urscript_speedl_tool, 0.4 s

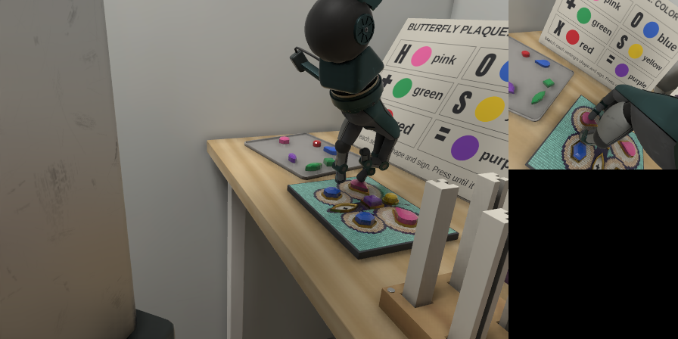R 160 223 551, -18 98 13, 93 12 36, 13, tips 15 25 124, 16 63 123, 6 43 74. Base. Camera 262, 1 37 93, 100 -3 0

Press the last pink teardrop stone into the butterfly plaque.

speedl(in_tool([0.011, -0.005, -0.034, 0.00, -0.01, -0.02]), a=5)
rq_move(203)
set_thumb([0.000, 0.000, 0.000])
set_index([-0.003, 0.013, 0.001])
set_middle([0.000, 0.000, 0.000])
set_base([0.000, 0.000, 0.000])
